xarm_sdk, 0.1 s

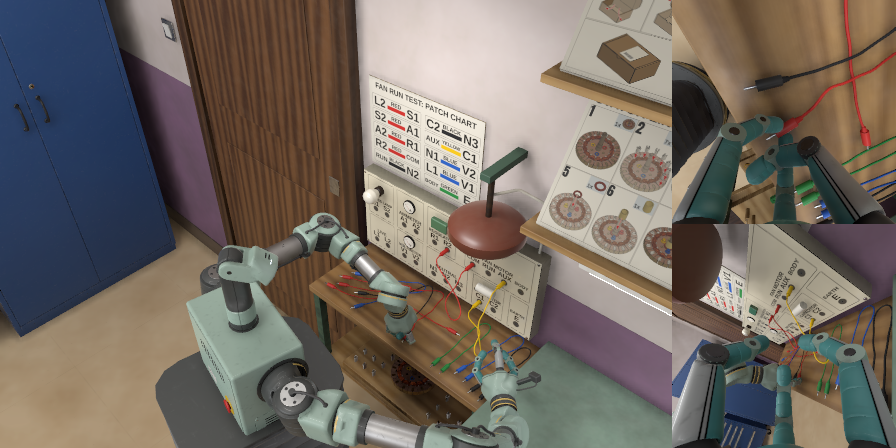R 579 -235 209, 55 84 0, 0 0 -100, 39, tips 0 -28 146, 24 14 146, -24 14 147. L 522 71 22, 24 10 -96, 89 37 26, 19, tips 0 -28 101, 11 -4 144, -12 -4 145. Base. Camera -249 -1027 1551, 36 69 -63, 86 -51 -7
right.set_servo_cartesian([579.3, -234.8, 209.3, -89.9, -0.2, -33.3])
right.set_gripper_position(235)
right.move_thumb(0.0, -27.6, 146.3)
right.move_index(24.4, 13.6, 146.5)
right.move_middle(-23.7, 13.6, 146.8)
left.set_servo_cartesian([521.6, 70.6, 21.5, 164.7, 0.0, 112.8])
left.set_gripper_position(111)
left.move_thumb(0.0, -28.1, 100.6)
left.move_index(10.6, -3.6, 144.0)
left.move_middle(-11.8, -4.4, 144.6)
base.move(0.0, 0.0, 0.0)

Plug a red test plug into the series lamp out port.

right.set_servo_cartesian([579.4, -234.6, 209.3, -89.9, -0.2, -33.3])
right.set_gripper_position(237)
right.move_thumb(0.0, -27.7, 146.3)
right.move_index(24.1, 13.9, 146.2)
right.move_middle(-23.7, 13.0, 146.2)
left.set_servo_cartesian([521.4, 70.4, 18.2, 164.7, 0.1, 112.8])
left.set_gripper_position(21)
left.move_index(1.6, -3.4, 140.1)
left.move_middle(-2.5, -3.9, 140.6)
